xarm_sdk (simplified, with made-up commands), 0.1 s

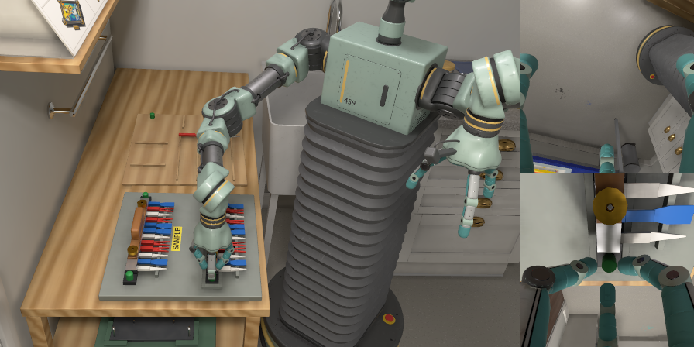R 620 -104 870, 0 0 -100, -16 99 0, 26, tips 0 -21 147, 19 10 146, -18 11 146. L 511 368 1259, 0 0 -100, 0 -100 0, 142, tips 0 82 147, 71 -41 147, -71 -41 147. Base. Camera 1352 494 1818, -69 -45 -57, -59 81 7
right.set_servo_cartesian([620.4, -104.2, 870.4, -179.9, 0.2, -170.8])
right.set_gripper_position(155)
right.move_thumb(0.0, -20.5, 146.6)
right.move_index(18.7, 10.5, 146.1)
right.move_middle(-17.9, 10.8, 146.3)
left.set_servo_cartesian([511.4, 367.8, 1259.5, 179.9, 0.1, 0.0])
left.set_gripper_position(850)
left.move_thumb(0.0, 82.0, 146.6)
left.move_index(71.1, -41.1, 146.5)
left.move_middle(-71.1, -41.1, 146.5)
base.move(0.0, 0.0, 0.0)

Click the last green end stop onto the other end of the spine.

right.set_servo_cartesian([619.7, -104.3, 880.2, -179.9, 0.1, -170.8])
right.set_gripper_position(156)
right.move_thumb(0.0, -20.7, 146.6)
right.move_index(18.5, 10.2, 146.1)
right.move_middle(-18.2, 11.2, 145.8)
left.set_servo_cartesian([511.5, 367.9, 1259.4, 179.9, 0.1, 0.0])
